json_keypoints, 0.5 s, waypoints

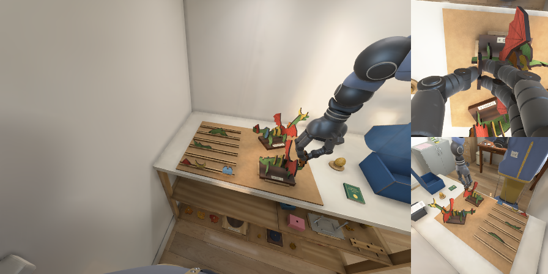R 627 -265 161, 0 3 -100, -1 100 3, 0, tips 0 -11 176, 15 10 177, -15 10 177. Base. Camera 137 18 580, 73 23 -64, 29 -96 -1
{"arm": {"points": [626.8, -268.7, 281.0, 627.1, -274.7, 160.8, 626.9, -254.7, 161.4], "thumb": [0.0, -11.2, 175.7], "index": [15.2, 10.3, 177.4], "middle": [-15.2, 10.4, 177.4]}, "base": [0.0, 0.0, 0.000]}

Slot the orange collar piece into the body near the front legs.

{"arm": {"points": [626.4, -268.1, 267.5, 626.8, -274.4, 147.2, 626.5, -254.1, 147.9], "thumb": [0.0, 16.4, 160.2], "index": [15.2, -10.9, 166.7], "middle": [-15.2, -10.8, 166.6]}}
